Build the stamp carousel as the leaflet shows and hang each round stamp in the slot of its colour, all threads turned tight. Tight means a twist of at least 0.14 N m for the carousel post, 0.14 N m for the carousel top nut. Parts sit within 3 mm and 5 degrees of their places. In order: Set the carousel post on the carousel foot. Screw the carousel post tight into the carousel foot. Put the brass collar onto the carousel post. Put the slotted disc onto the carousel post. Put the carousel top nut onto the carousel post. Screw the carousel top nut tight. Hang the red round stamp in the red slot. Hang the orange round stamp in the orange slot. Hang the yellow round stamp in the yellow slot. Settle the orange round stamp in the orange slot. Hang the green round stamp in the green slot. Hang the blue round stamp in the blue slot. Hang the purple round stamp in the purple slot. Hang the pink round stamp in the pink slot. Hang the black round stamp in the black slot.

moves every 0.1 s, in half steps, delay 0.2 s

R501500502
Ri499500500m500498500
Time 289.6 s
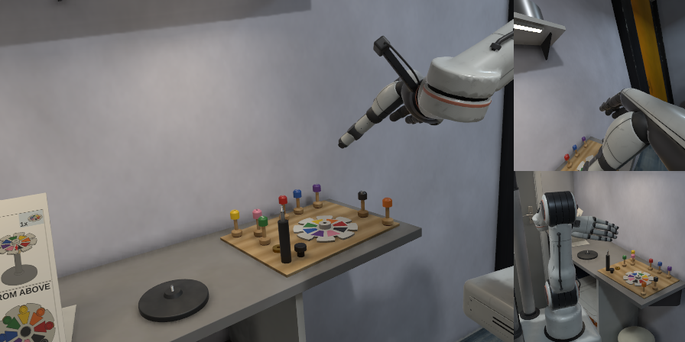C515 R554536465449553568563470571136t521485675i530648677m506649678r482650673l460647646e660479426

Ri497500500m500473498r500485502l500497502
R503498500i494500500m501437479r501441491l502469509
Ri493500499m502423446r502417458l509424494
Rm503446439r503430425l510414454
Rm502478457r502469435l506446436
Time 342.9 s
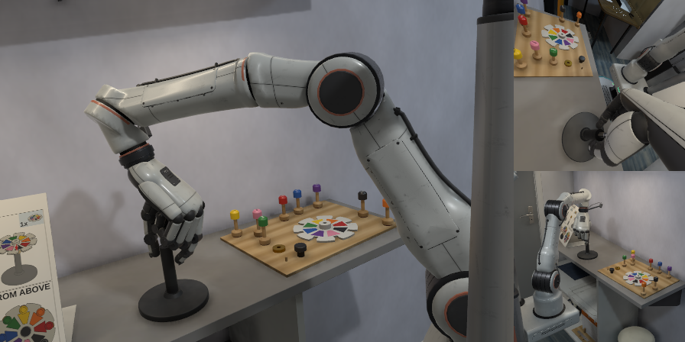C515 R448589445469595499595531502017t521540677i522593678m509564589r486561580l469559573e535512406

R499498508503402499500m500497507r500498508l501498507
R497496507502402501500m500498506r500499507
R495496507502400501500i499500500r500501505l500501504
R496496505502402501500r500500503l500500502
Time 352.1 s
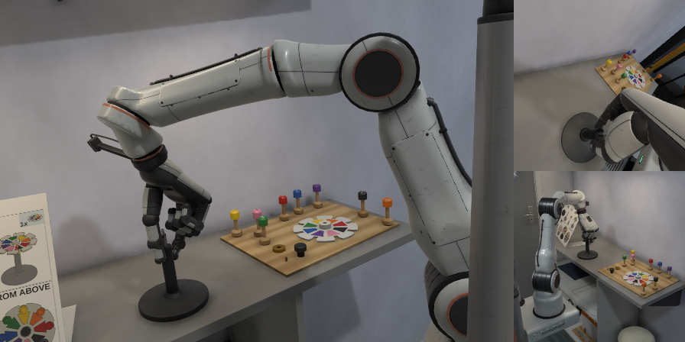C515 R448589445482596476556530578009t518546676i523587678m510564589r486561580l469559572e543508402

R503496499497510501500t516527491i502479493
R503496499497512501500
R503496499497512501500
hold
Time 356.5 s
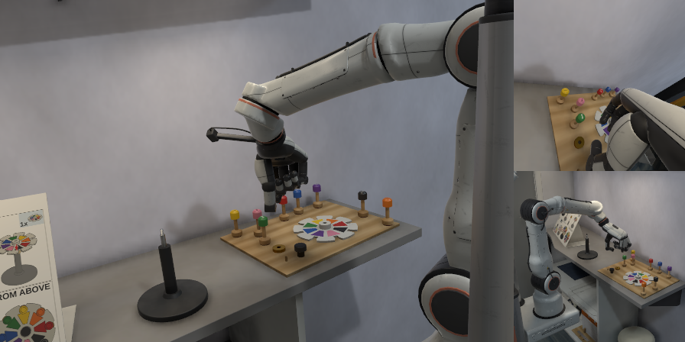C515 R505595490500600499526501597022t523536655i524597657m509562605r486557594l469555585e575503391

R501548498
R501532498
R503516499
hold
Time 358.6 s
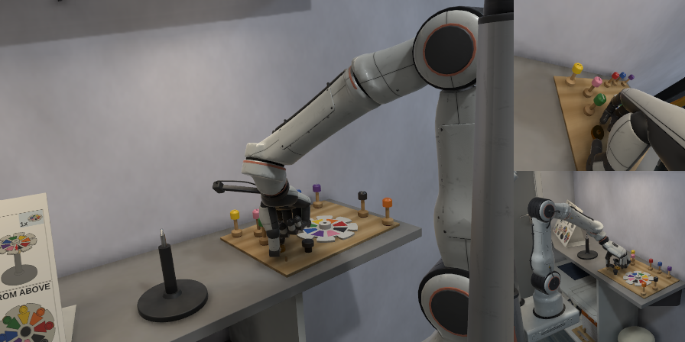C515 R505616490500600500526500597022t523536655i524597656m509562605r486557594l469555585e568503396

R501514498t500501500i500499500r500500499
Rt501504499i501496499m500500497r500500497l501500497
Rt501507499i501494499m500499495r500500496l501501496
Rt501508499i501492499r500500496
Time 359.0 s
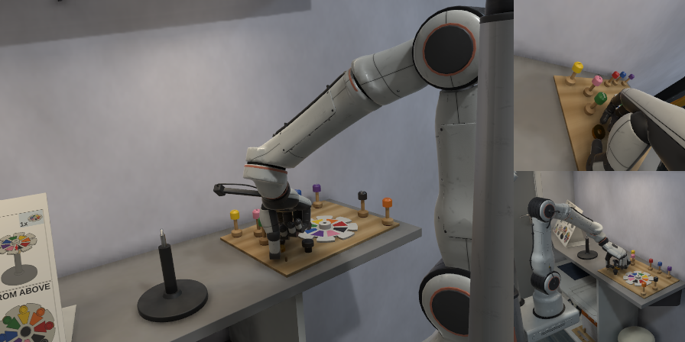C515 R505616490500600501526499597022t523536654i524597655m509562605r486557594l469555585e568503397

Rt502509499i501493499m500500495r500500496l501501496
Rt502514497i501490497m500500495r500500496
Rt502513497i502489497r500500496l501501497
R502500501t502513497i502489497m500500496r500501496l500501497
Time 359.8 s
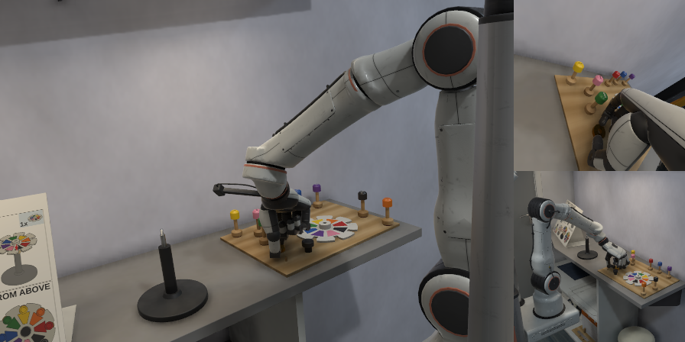C515 R504614490500600500526500597010t524544654i525589655m509561593r486558583l470558575e569503396

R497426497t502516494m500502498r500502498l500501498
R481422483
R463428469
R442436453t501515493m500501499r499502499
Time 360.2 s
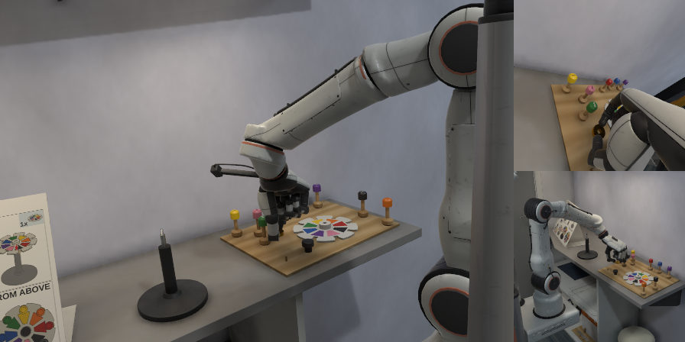C515 R503599488500600501526499597011t525544654i525589656m509563590r486560580l469559572e574503392

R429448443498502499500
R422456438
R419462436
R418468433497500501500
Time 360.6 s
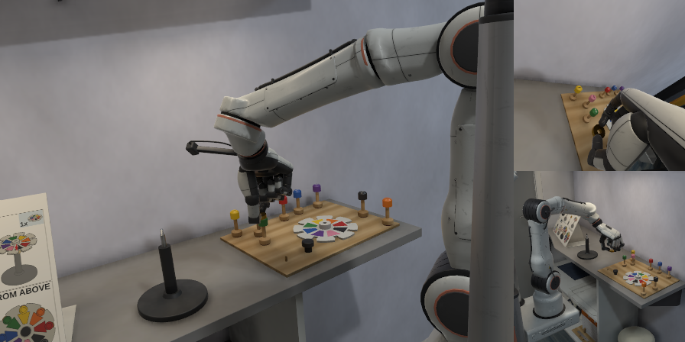C515 R491588479500600501527499596011t525544654i525589656m509564589r485561579l469560572e572503393

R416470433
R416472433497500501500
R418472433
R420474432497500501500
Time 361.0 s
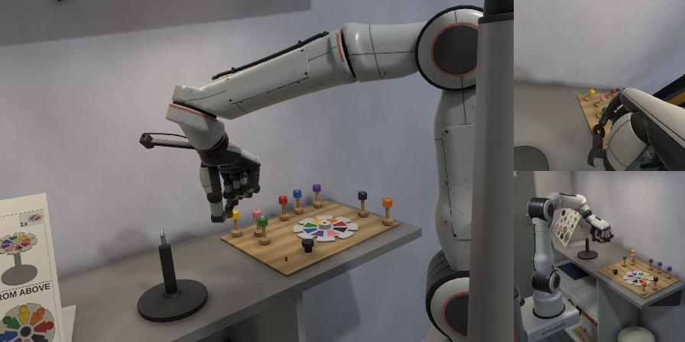C515 R473581464501600502527498596011t525544654i525589656m509564589r485561579l469560572e563503396

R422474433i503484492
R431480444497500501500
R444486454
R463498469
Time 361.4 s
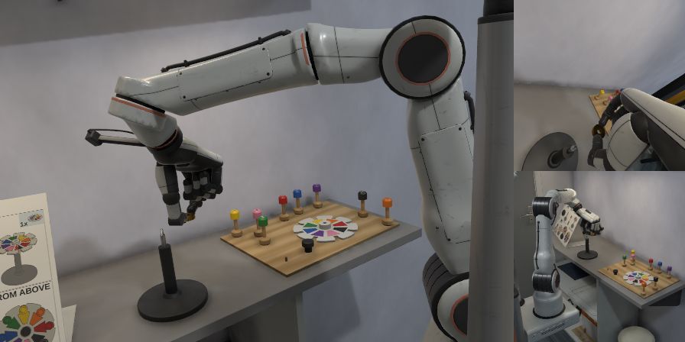C515 R455575450501600501528498596011t525544654i525589656m509564589r485561579l469560572e550506397

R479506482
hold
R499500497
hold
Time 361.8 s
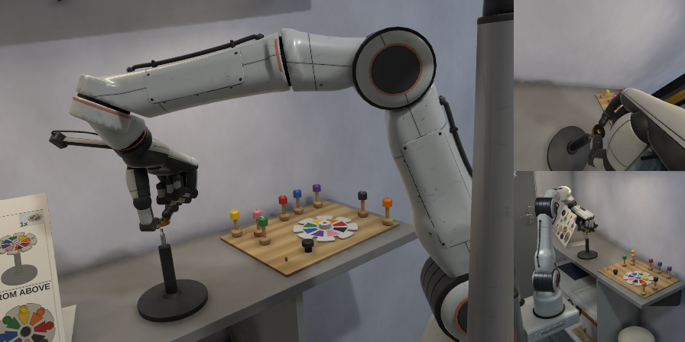C515 R448575444501600501528499596011t525544654i525589656m509564589r485561579l469560572e545507397

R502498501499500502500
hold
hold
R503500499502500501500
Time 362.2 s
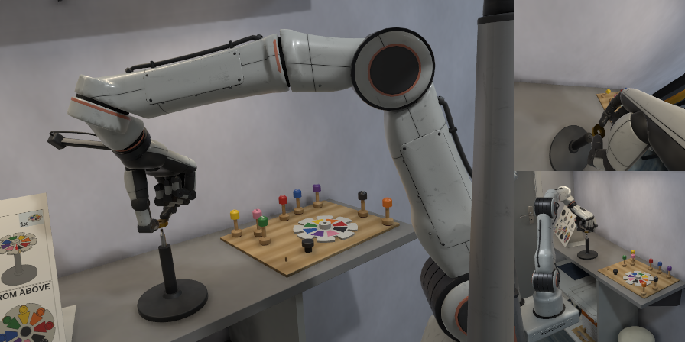C515 R447575444500600500528500596011t525544654i525589656m509564589r485561579l469560572e545507397

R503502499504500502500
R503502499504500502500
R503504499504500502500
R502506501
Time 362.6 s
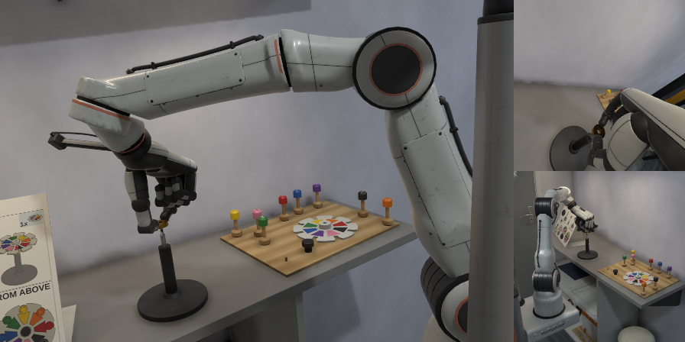C515 R447575444500600502528498596011t525544654i525589656m509564589r485561579l469560572e545507396

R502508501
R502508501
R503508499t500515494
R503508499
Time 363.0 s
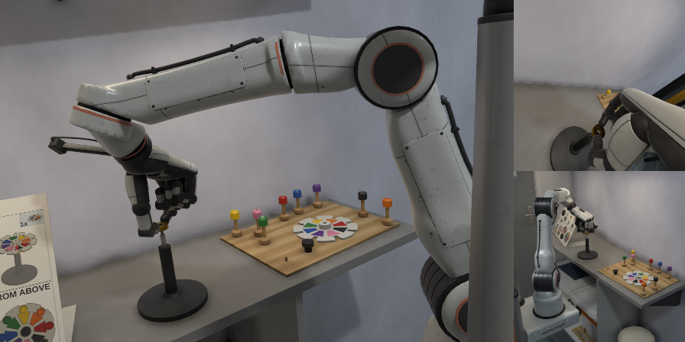C515 R447578444499600503528497596011t525544654i525589656m509564589r485561579l469560572e545507396

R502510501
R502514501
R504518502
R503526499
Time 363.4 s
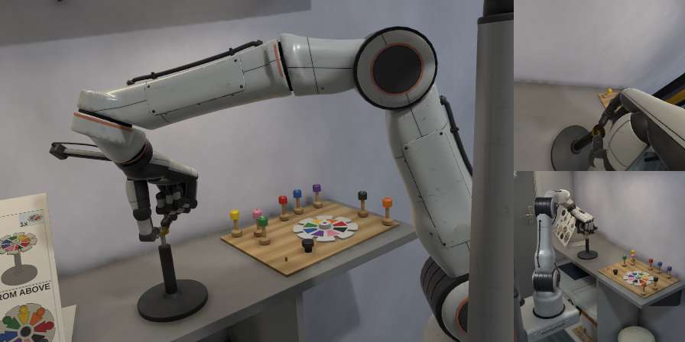C515 R447580444499600503528497596011t524544654i525589656m509564589r485561579l469560572e545507396

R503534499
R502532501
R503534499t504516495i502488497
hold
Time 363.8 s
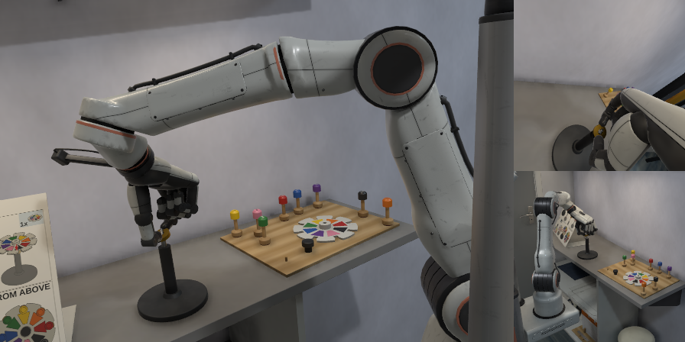C515 R447582444498600503528497596010t522544653i526586653m509564589r485561579l469560572e545507396

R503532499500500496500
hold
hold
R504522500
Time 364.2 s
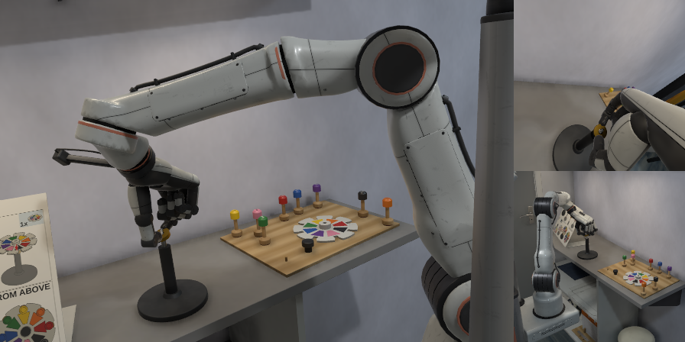C515 R447582444498600503528497596010t522545652i526588653m509564589r485561579l469560572e545507396

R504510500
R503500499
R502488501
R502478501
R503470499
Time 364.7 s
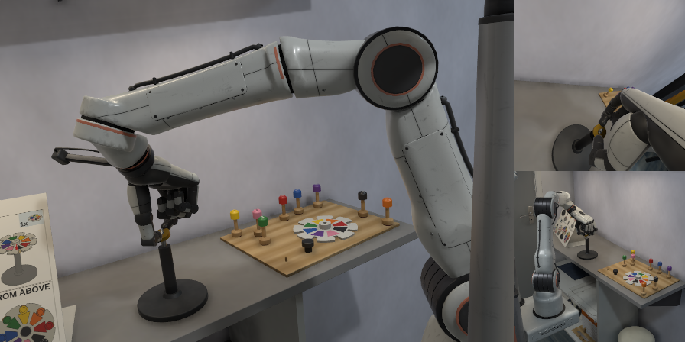C515 R447581444499600503528497596009t523545655i525587655m509564589r485561579l469560572e545507396

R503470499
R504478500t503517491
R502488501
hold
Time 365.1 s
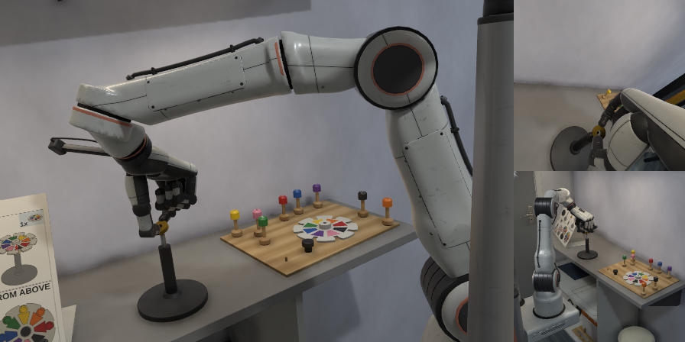C515 R447575444499600503528497596009t523544656i526585654m509564589r485561579l469560572e546507396

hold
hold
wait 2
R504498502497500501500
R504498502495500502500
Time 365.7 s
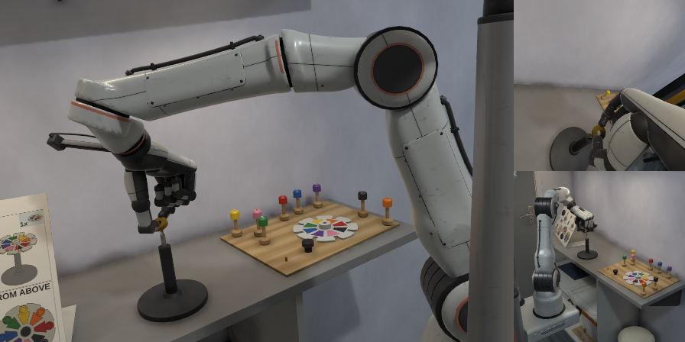C515 R447575444499600503528497596009t523544656i526586654m509564589r485561579l469560572e545507396

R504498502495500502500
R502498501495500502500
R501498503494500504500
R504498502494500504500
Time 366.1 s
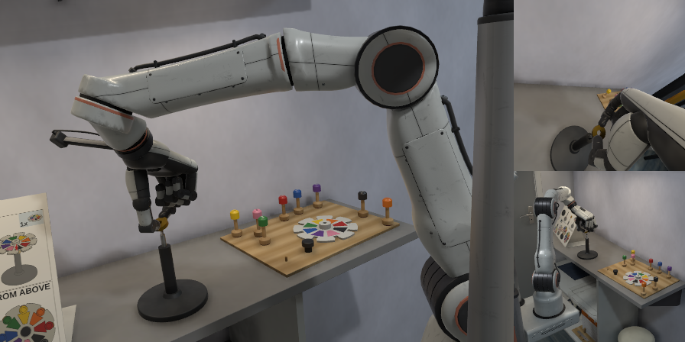C515 R447575444498600499528502596009t523544656i526586654m509564589r485561579l469560572e546507397

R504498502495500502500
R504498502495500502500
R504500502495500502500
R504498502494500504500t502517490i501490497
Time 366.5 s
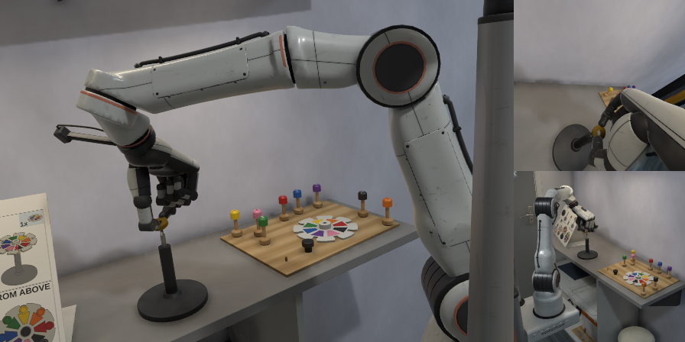C515 R447575444496600494528506596009t523544656i526586654m509564589r485561579l469560572e547506397

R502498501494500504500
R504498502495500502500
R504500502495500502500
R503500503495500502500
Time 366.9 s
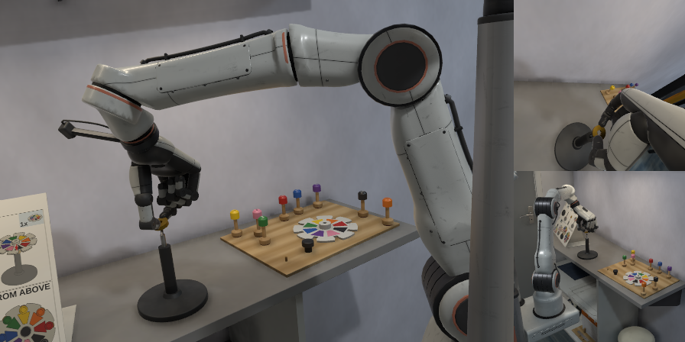C515 R447575444494599490528511595009t523545656i525586655m509564589r485561579l469560572e548506398

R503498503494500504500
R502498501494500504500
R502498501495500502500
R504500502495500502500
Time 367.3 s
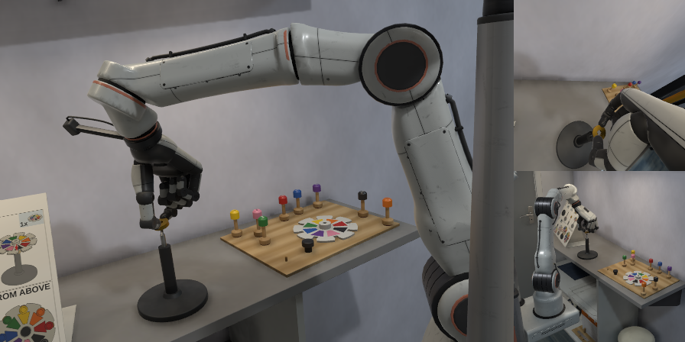C515 R447575445492599486527516595009t523545656i525586655m509564589r485561579l469560572e548506398

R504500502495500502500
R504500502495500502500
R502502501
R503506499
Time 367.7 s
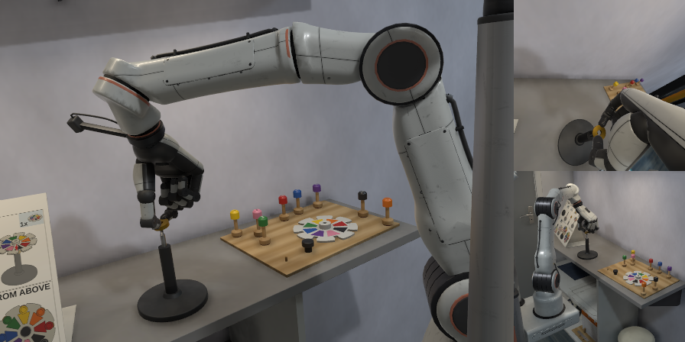C515 R447576445491598482527520594009t523545656i525586655m509564589r485561579l469560572e549506399

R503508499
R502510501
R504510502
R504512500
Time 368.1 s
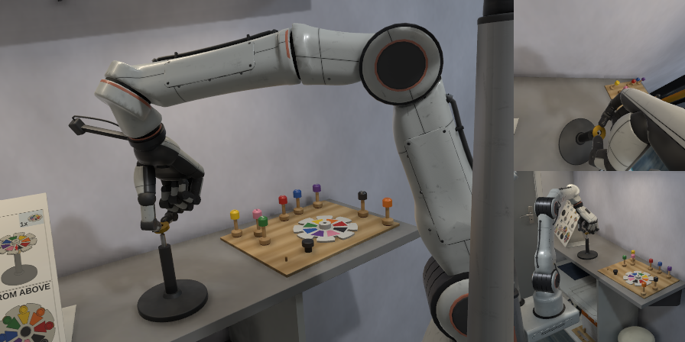C515 R447578445491598482527520594009t523545656i525586655m509564589r485561579l469560572e549506399

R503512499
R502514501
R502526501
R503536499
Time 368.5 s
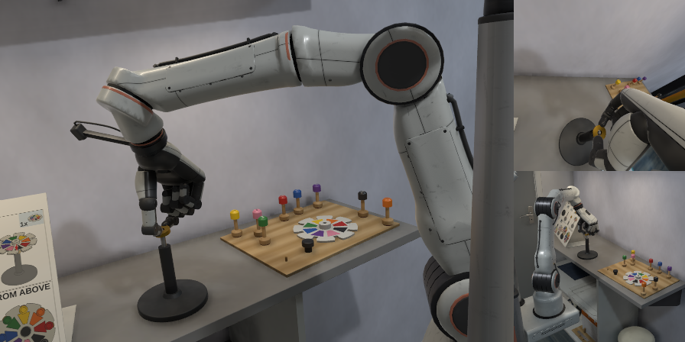C515 R447580445490598482527520594010t522544654i526585654m509564589r485561579l469560572e549506399

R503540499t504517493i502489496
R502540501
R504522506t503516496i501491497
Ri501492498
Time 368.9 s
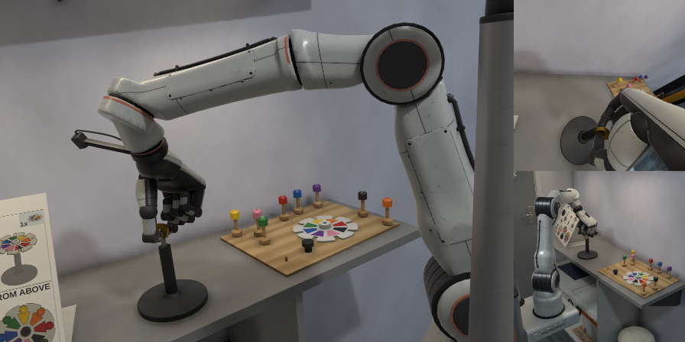C515 R447584444490598482527520594006t524545652i526581651m509564589r485561579l469560572e549506399

Rt501518494
Rt501518492i501493498
hold
hold
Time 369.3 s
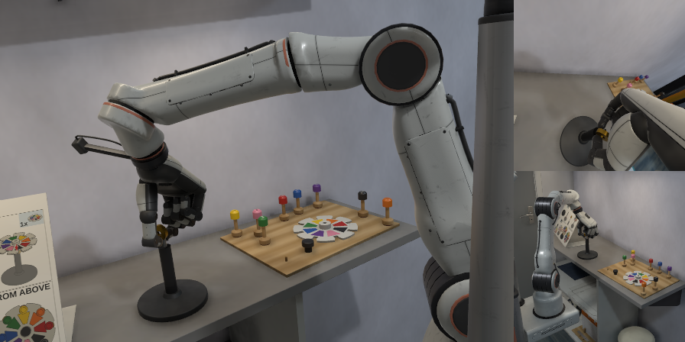C515 R447585444491598483527519594006t525545655i526580652m509564589r485561579l469560572e549506399

hold
R502500501500500500500i501493498
Rr501500500l499500500
Rt501518492
hold
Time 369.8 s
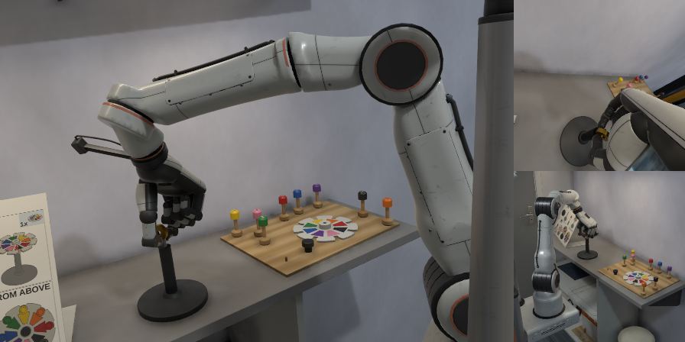C515 R447585444491598484527518595006t525545654i526581653m509564589r486561579l468560572e548506398

Rl501500500
hold
R503502503r499500500l502500500
Rl501500500
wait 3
Rr500500499
Rl499500500
hold
hold
Rt500518491l501500500
hold
hold
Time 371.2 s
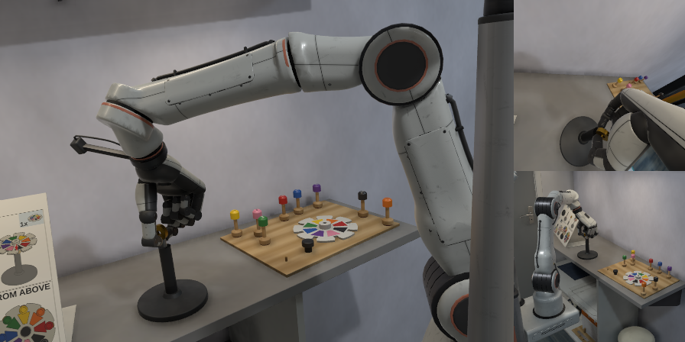C515 R447585444491598484527518595006t525546655i526581653m509564589r486561579l467560572e548506398

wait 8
Ri501492498
hold
hold
R503502503t501516492i501494498
Rt500514493i500496499
R503502503500500500500t500512494i500498500
